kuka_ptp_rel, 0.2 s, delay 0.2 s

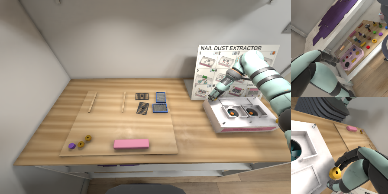R joints 67 56 -35 50 156 -138 -54, 547 -361 883, 0 1 -100, -43 90 1, 33, tips 13 17 104, 20 62 105, 6 62 105. L joints -37 25 -17 82 39 9 -22, 70 331 469, 0 0 -100, -100 0 0, 81, tips 13 10 103, 18 -89 104, 3 -89 105. Torso joints 193. Base. Head 0 38. Camera 175 0 1310, 66 0 -75, 0 -100 0

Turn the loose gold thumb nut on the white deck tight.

R: PTP_REL {A1 -0.05, A2 0.05, A3 0.02, A4 0.09, A5 0.02, A6 0.02, A7 0.01}
R: GRIP(33.2)
